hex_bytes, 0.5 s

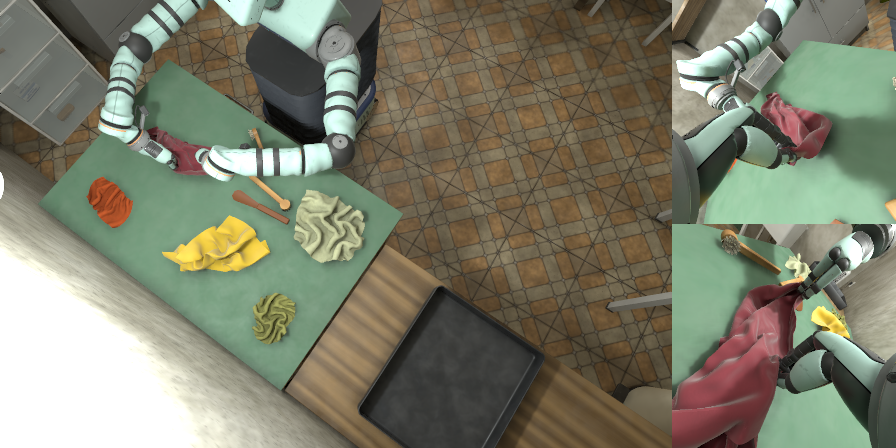R -502 1228 499, 0 100 0, 82 0 -57, 0, tips 13 31 105, 18 42 105, 4 39 105. L -361 1176 469, -1 100 0, 84 1 -54, 0, tips 10 -32 105, 18 -40 105, 4 -42 105. Base. Camera 1245, -1 97 25, 100 1 0

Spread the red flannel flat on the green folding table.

8636955E87A180180AFFF80080080080080080080080080079E78F6DB8907FD7EBFFF800800800800800800800800800800800800
